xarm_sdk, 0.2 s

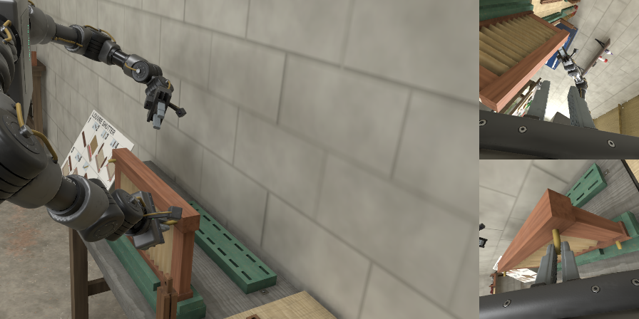R 411 -310 262, 55 66 -51, 17 -69 -71, 8. L 477 125 370, -18 -96 -21, 23 -25 94, 28. Base. Camera 214 -1238 790, 34 87 -35, 94 -33 10
right.set_servo_cartesian([411.0, -309.7, 261.6, -125.6, -29.3, -20.5])
right.set_gripper_position(65)
left.set_servo_cartesian([477.4, 125.0, 370.2, 102.8, 15.2, -7.1])
left.set_gripper_position(219)
base.move(0.0, 0.0, 0.0)

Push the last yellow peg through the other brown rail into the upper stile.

right.set_servo_cartesian([424.2, -306.6, 262.0, -125.9, -29.1, -20.4])
right.set_gripper_position(3)
left.set_servo_cartesian([477.7, 125.1, 370.1, 102.8, 15.3, -7.1])
